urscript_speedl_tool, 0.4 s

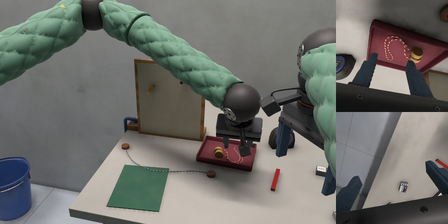R 243 362 484, 0 100 0, -37 0 93, 110. L 189 499 772, 13 86 49, -97 0 25, 49. Camera 565, 0 45 89, 100 1 0

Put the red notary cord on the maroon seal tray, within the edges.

speedl(in_tool([0.001, -0.001, -0.001, 0.00, 0.00, 0.00]), a=5) # right
rq_move(0) # right
speedl(in_tool([-0.004, 0.001, -0.146, -0.02, 0.43, 0.01]), a=5) # left
rq_move(128) # left
